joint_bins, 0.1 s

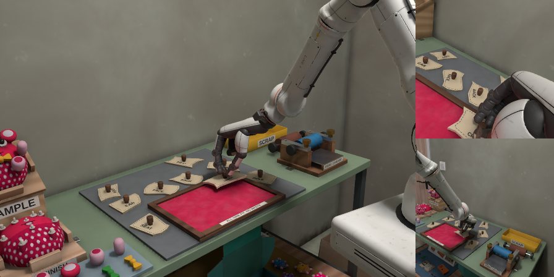R joints -3 31 114 90 30 -111, 655 172 867, -2 30 -95, 92 37 10, 6, tips 22 54 176, 34 81 178, 8 83 178, -15 60 80, -31 59 72. Torso joints 536. Camera -414 760 1416, 84 -42 -34, -46 -89 -4

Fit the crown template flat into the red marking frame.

129 129 129 132 132 121 0 128 128 128 128 128 128 128 128 128 128 128 128 128 128 128 128
